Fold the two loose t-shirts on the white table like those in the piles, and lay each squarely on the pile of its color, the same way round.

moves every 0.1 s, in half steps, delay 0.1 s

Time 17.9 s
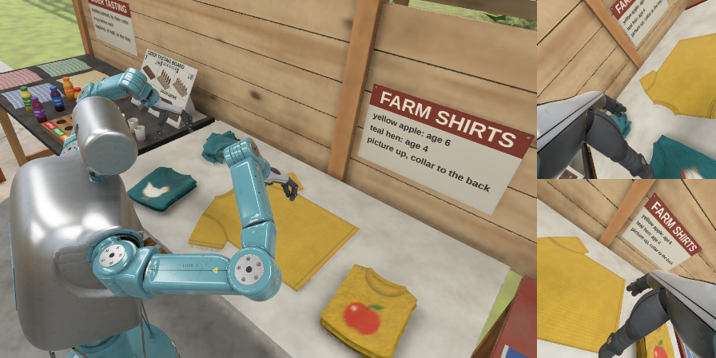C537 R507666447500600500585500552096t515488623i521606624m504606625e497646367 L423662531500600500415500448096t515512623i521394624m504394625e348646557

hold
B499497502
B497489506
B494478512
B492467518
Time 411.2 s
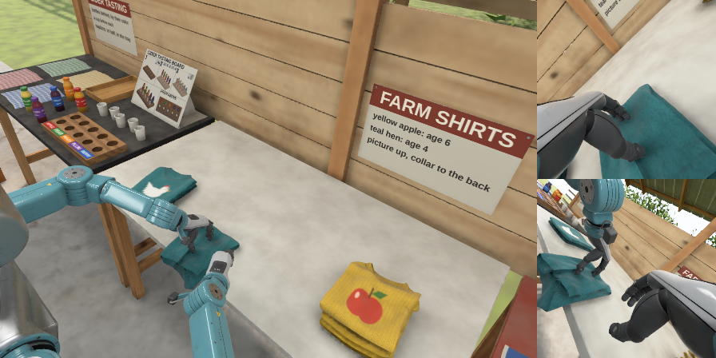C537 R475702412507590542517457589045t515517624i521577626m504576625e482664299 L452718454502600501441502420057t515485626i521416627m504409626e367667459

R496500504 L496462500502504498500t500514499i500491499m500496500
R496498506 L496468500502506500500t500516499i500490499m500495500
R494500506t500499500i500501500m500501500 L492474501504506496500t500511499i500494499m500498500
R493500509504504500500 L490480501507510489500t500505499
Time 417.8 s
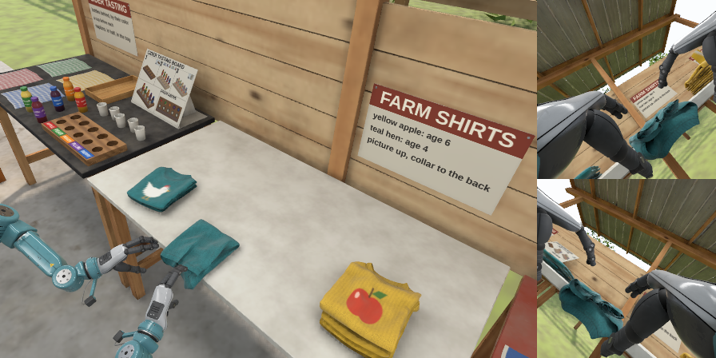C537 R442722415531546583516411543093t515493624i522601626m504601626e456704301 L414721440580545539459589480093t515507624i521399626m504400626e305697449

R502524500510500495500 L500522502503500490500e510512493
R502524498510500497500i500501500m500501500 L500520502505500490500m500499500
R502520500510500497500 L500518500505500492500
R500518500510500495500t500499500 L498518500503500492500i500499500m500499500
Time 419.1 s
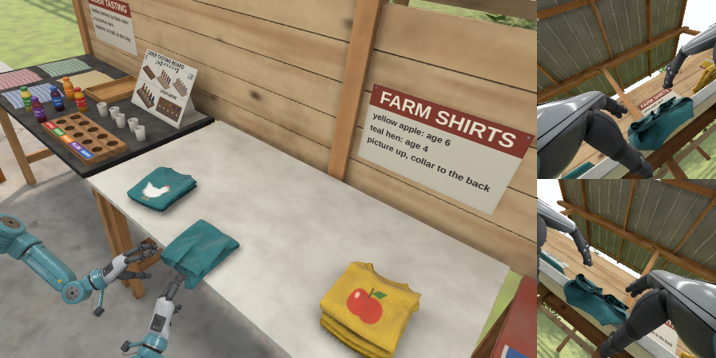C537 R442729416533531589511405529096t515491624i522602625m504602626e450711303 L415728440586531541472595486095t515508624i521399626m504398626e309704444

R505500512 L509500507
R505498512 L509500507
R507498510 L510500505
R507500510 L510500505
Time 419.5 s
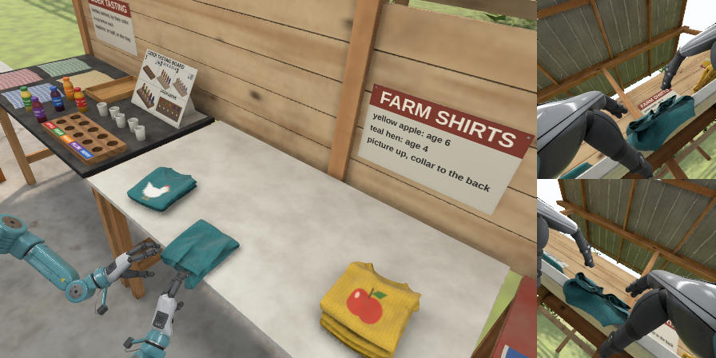C537 R443729418533531589511405529096t515491624i522602625m504602626e450711305 L417728442586531541472595486095t515508624i521399626m504398626e310704444

R505500510 L510500505
R505500512 L508500505
R505500512 L508500505
R505500510 L511500507
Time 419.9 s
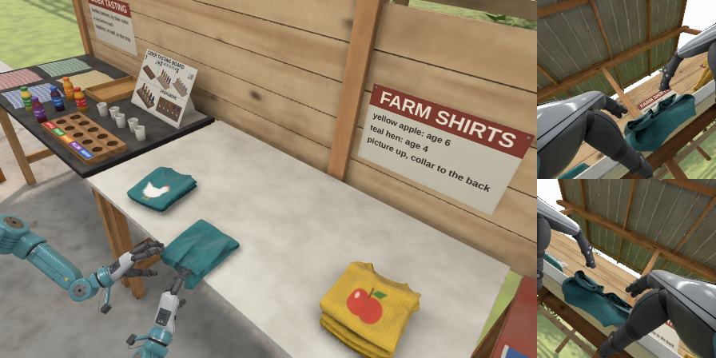C537 R445729420533531589511405529096t515491624i522602625m504602626e450711307 L419728443586531541472595486095t515508624i521399626m504398626e312704444

R505500510 L511500507
R505500510 L510500505
R505500512e503494512 L510500505
R505500512 L510500505
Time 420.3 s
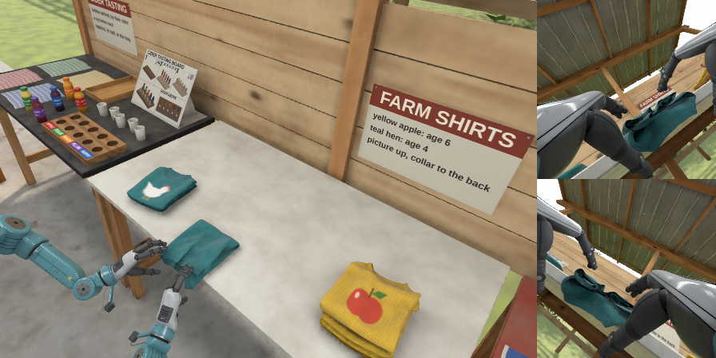C537 R446729422533531589511405529096t515491624i522602625m504602626e450711309 L422728444586531541472595486095t515508624i521399626m504398626e313704444

R505500510 L511500507
R505502510 L508500505
R507500510 L508500505
R507500512 L511500507
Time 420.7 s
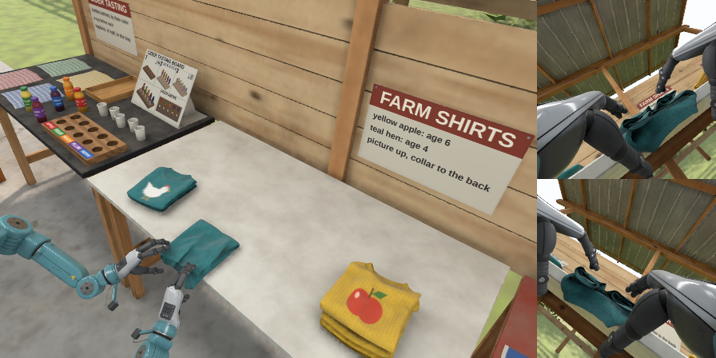C537 R447729425533531589511405529096t515491624i522602625m504602626e450710311 L424728446586531541472595486095t515508624i521399626m504398626e315704444

R505500510 L511498507
R505500510 L510500505
R505500512 L510500505
R505500512 L510500505
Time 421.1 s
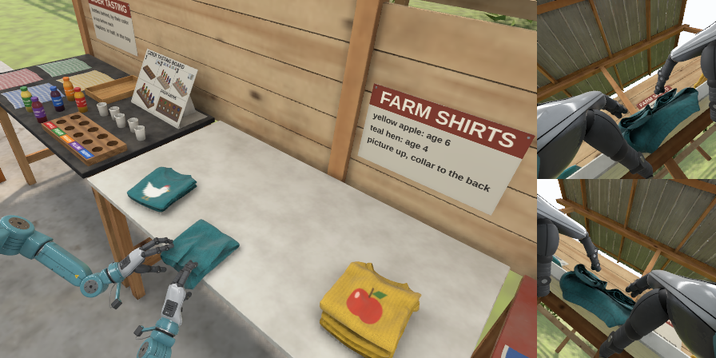C537 R448729427533531589511405529096t515491624i522602625m504602626e450710313 L426728447586531541472595486095t515508624i521399626m504398626e316704443

R505500510 L508500505
R505500510 L508500505
R505500512 L510500505
R505500512t500501500 L510500505
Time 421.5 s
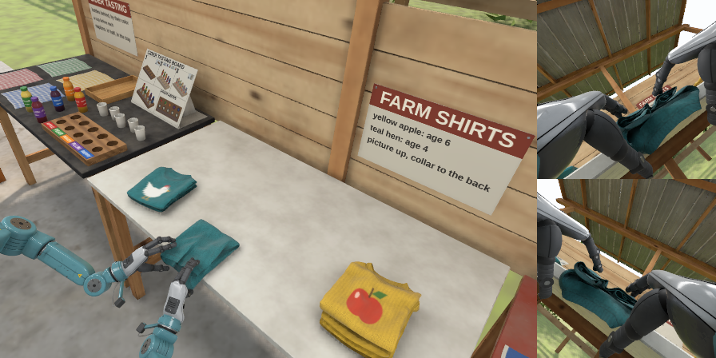C537 R449729429533531589511405529096t515491624i522602625m504602626e449710315 L428728448586531541472595487095t515508624i521399626m504398626e318704443

R505498508 L508500505i500499500
R502496506 L506498504m500501500
R502494504i499499500 L504494502t501497501e506490506
R502490504t500501501i499501500 L502490502t501499500e504490506
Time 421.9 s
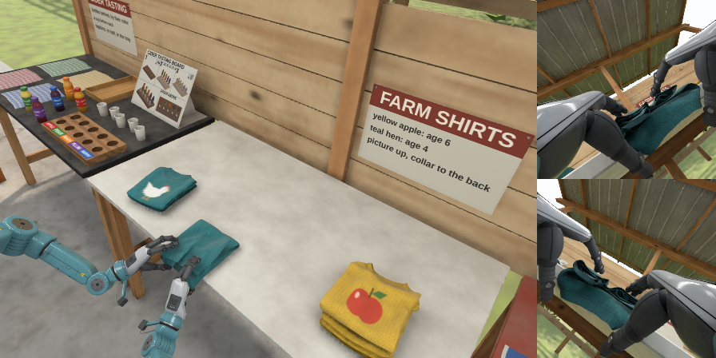C537 R450728431533531589511405529095t515492624i522602625m504602626e449710316 L430728449586531541472595486095t515508624i521398625m504398626e319704443

R502488502m500499500 L502490502t500498500i500501500
R500488502500500498500i500499500m500500499 L502490502t500501500i499500500
R500490502t500502501m500500499 L502492502t500499500i500501500
R502492502t500508502i500494502m500498501 L502494502t500501500i500501500m500501500
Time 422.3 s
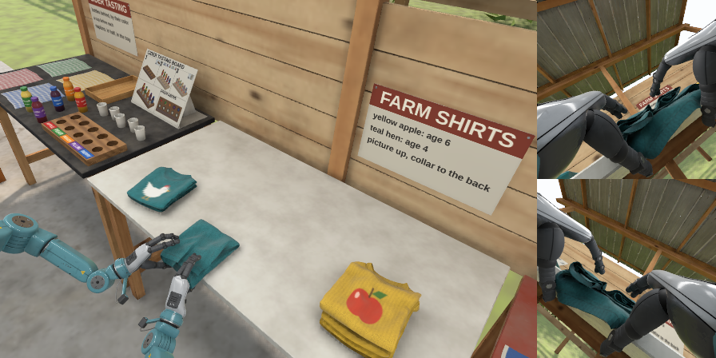C537 R450726432533531589510405529093t515493625i521601625m504601625e449709316 L430725449586531541472595486093t515507625i521398625m504399626e320702444

R502494502t500502501i500498501m500498501 L500496500
Rt500507501i500495501m500496500 L500498500
Rt500511501i500492501m500495500
Rt500516502i500490501m500494500
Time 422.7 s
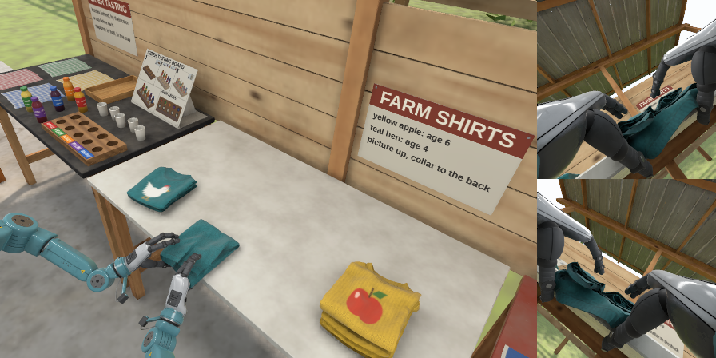C537 R450725432533531589510405529085t515498626i521597627m504599626e450709316 L430725450586531541472595486092t515507625i521400626m504399626e320702444

Rt500491498i500506498m500503500
hold
hold
hold
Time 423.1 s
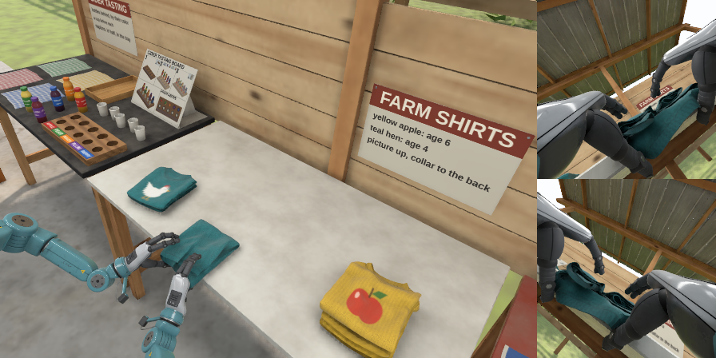C537 R450725432533531589510405529088t515497625i521598626m504599626e450709316 L430725450586531541472595486092t515507625i521400626m504400626e320702444

hold
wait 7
Rt500502501i500498501 L500498500t500498500i500502500
R500498498t500508501i500494501m500498500 Lt500496501i500503501m500501500
Rt500505500i500495500m500495500 L500496500t500499500i500501500m500502500
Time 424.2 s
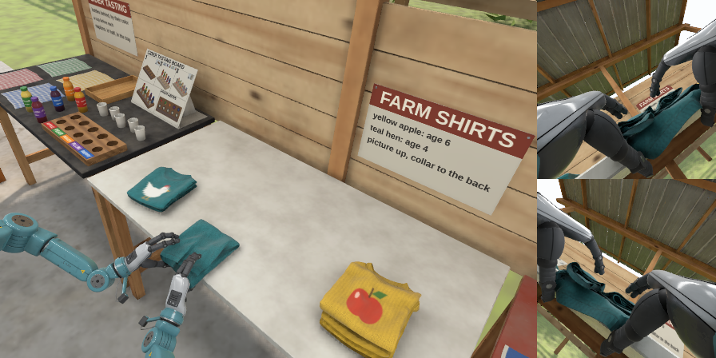C537 R450725432533531589510405529091t515494625i521599626m504600625e450709316 L430725450586531541472595486090t515506625i521401626m504400626e320702444

R498496498t500502499 Lt500497500i500503500m500504500
R498496498t500501499i500498499m500495500 L498496498t500498499m500505500
R498496498t500503500i500496500m500495500 Lt500495500i500505500m500505500
R500496498t500505500i500495500m500495500 L498496498t500497500i500503500m500505500
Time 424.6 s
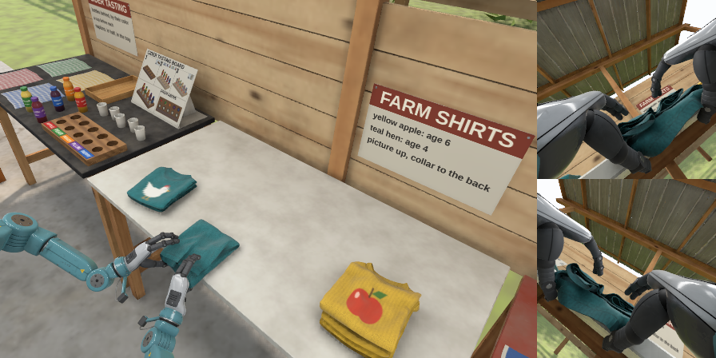C537 R450724431533531589510405529080t515499624i521593625m504594625e450709316 L430724449586531541472595486083t515502625i521404626m504404625e319701444

R500496498t500505500i500495500m500495500 L500496498t500494500i500505500m500505500
R498496498i500496500m500495500 L500496498t500497500i500503500m500505500
R498494498t500504500i500495500m500495500 L500496498t500495500i500505500m500505500
Rt500504500m500495500 L498494500i500503500m500505500
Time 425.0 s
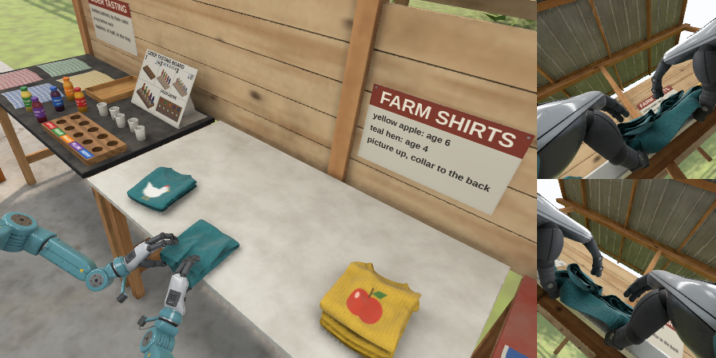C537 R450724431533531589510405529068t516505625i521587625m504588625e450709315 L430723449586531541472595486072t515497625i521410626m504410625e319701444

R500496498t500504500i501495500m500495500 L498494500t500495500i500505500m500505500
R498494498t500504500i501496500m500495500 L498496498t500492500i500508500m500505500
R498494498t500504500i500495500m500495500 L500496498t500490500i500505500m500505500
R500496498t500504500i500496500m500495500 L500496498t500497500m500505500
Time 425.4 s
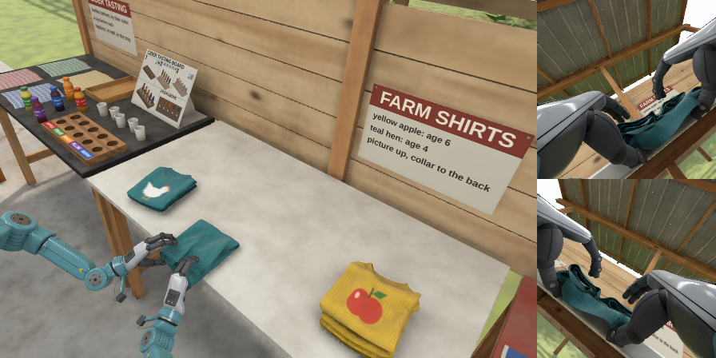C537 R449722431533530589510405529058t516509625i521582625m504582625e451709315 L430722449586531541472595486058t515490625i521417626m504417626e319701445

R500496498t500504500i500495500m500495500 L500496500t500498500i500504500m500505500
R500496498500500502500t500504500i500496500m500496500 L498496500t500498500m500505500
R500496500t500504500i500495500m500495500 L498496500t500494500i500505500m500505500
R500496500t500504500i500496500m500496500 L500496500t500496500i500506500m500505500
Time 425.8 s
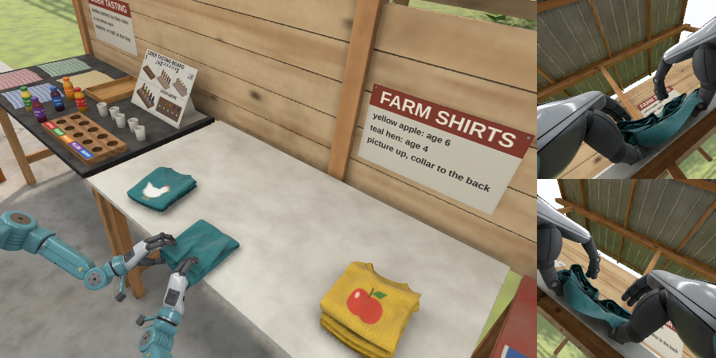C537 R449722430533531589511405529047t516514625i521576625m504576625e451708314 L429722448586531541472595486049t515486625i521421626m504423626e318701445

Rt500507500i500495500m500495500 L502496500t500496500i500506500m500505500
R500498500t500505500i500496500m500496500 Lt500495500i500507500m500505500
R500496500t500505500i500495500m500495500 L500496500i500507500m500506500
R502496500t500505500i500496500m500496500 Lt500495500m500505500
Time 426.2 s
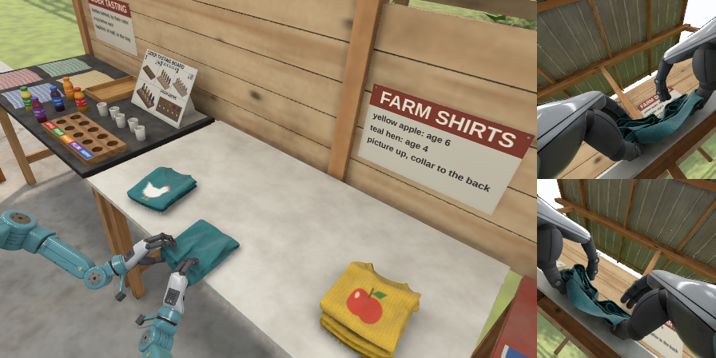C537 R449721430533531589511405529036t516520625i521571625m504570625e451708314 L429721448586531541472595486036t516480625i521429626m504429626e318700445

R504498502t500505500i500495500m500495500 L500498502t500494500i500506500m500506500
R504498502t499505500i500496500 L502498504t499494500
R502498502t499505500 Lt499494499i500503499
Rt500502500 Lt500494498i500506498m500502499
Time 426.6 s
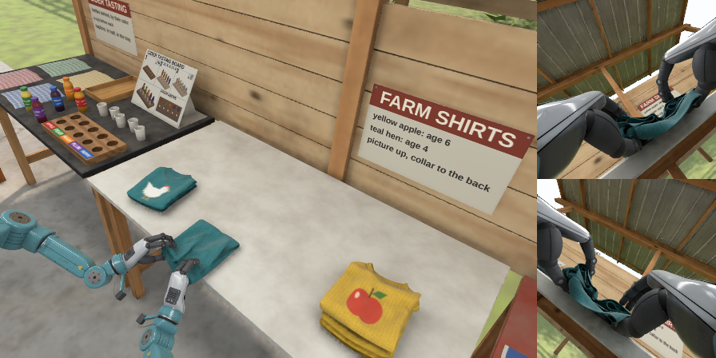C537 R450720430533531589511405529025t515525625i521565625m504565625e451708314 L430720449586531541472595486025t515475625i521435626m504435626e318700445

Rt501509498i500494499m500496499 Lt500495500i500500499m499500500
Rt501516495i499489497m500493498 Lt500496500i500501500m500503500
R500498500t502520493i499486495m500492497 L500500500t500495499i500502500m500502500
Rt501515495m500494498 Lt501486496i500510498m500506498
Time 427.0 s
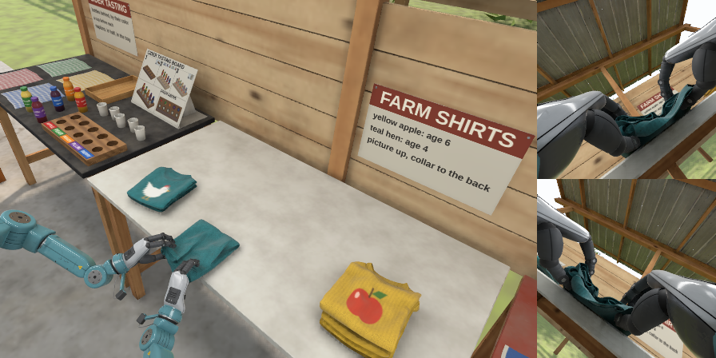C537 R450720431533531589511405529008t516536622i521558624m504560624e451708314 L430720449586531541472595486017t515469624i521438625m504437625e318700445

Ri500491497m500496499 L500500502t502481493i500513496m500508497
Li499511496
R502502500t501513496i500490497m500496499 Lt501486495
R502504500t501514495m500495498 L500502500i499510497m500504499
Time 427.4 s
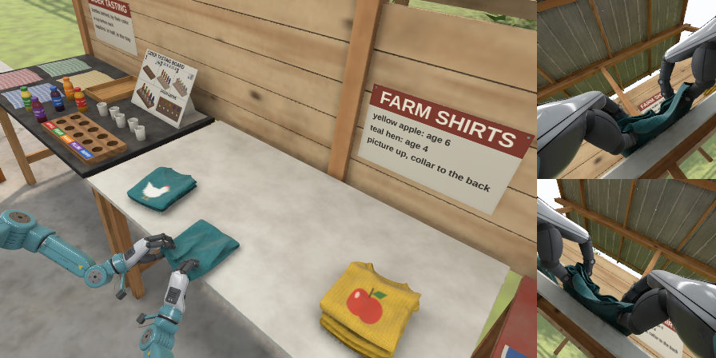C537 R450720431533531589511405529005t516537622i521557624m504558624e452708314 L430720449586531541472595486004t516463622i521443624m504443624e318700445

R500504500i499489496 L498504500t502485495
R498504498t501515495i499488496m500494498 L498506498i500511496m500505498
R498504498 Lt502484494
Li500511496m501506498
